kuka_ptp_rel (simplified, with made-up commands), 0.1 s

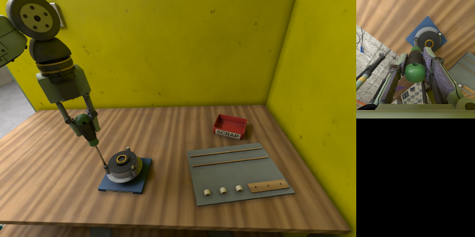R joints -84 113 64 101 61 109 -85, 605 195 248, 0 1 -100, 85 -53 0, 31. Torso joints 607. Base. Camera 359 -165 511, 75 30 -58, 33 -94 -6

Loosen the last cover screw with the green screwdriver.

PTP_REL {A1 -0.03, A2 -0.02, A3 -0.02, A4 -0.06, A5 -0.10, A6 -0.14, A7 -12.55}
GRIP(21.6)
